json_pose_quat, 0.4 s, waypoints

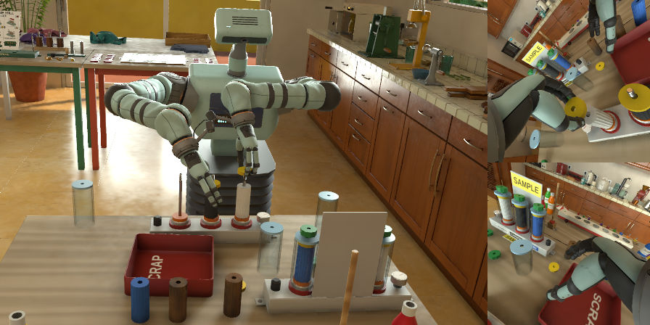R 708 -119 994, -3 46 -89, 100 7 0, 70, tips 13 -2 105, 20 80 105, 6 80 105. L 579 -26 1007, 0 0 -100, -93 -36 0, 33, tips 12 -13 104, 21 -59 105, 5 -60 105. Base. Camera 1814 -223 1518, -92 14 -37, 13 99 7
{"right": {"position": [0.708, -0.119, 0.994], "rotation": [0.175, -0.663, -0.710, -0.161], "gripper": 0.070, "thumb": [0.013, -0.002, 0.105], "index": [0.020, 0.080, 0.105], "middle": [0.006, 0.080, 0.105]}, "left": {"position": [0.579, -0.026, 1.007], "rotation": [0.000, -0.823, 0.567, 0.002], "gripper": 0.033, "thumb": [0.012, -0.013, 0.104], "index": [0.021, -0.059, 0.105], "middle": [0.005, -0.060, 0.105]}, "base": [0.000, 0.000, 0.000]}

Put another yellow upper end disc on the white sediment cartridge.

{"right": {"position": [0.713, -0.120, 0.981], "rotation": [0.181, -0.689, -0.677, -0.187]}, "left": {"position": [0.578, -0.026, 1.007], "rotation": [-0.001, -0.820, 0.572, -0.002], "gripper": 0.018, "thumb": [0.014, -0.032, 0.101], "index": [0.019, -0.049, 0.103], "middle": [0.005, -0.051, 0.102]}}
